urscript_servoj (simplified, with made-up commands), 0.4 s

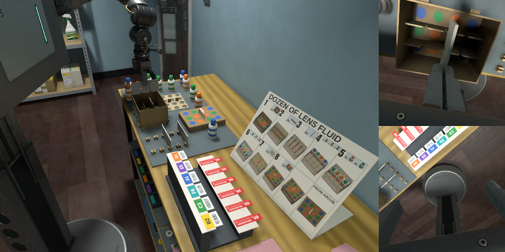R joints 151 -3 -146 91 -28 59 -173, 520 -82 562, 0 0 -100, 0 -100 0, 110. L joints 92 78 -118 132 -70 -16 -13, 304 444 196, 0 0 -100, 43 -90 0, 2. Torso joints 889. Base. Camera 599 -632 730, -7 81 -58, 100 9 1
right: servoj([2.6271, -0.0529, -2.5460, 1.5955, -0.4823, 1.0326, -3.0115])
right: rq_move(0)
left: servoj([1.6064, 1.3540, -2.0516, 2.3039, -1.2216, -0.2852, -0.2257])
left: rq_move(251)
set_torso([0.889])
set_base([0.000, 0.000, 0.0000])

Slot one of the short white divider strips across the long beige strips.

right: servoj([2.6263, -0.0535, -2.5471, 1.5942, -0.4824, 1.0328, -3.0124])
left: servoj([1.5528, 1.4517, -2.0583, 2.2006, -1.1537, -0.2919, -0.1577])
left: rq_move(254)
set_base([0.000, 0.000, -0.0003])
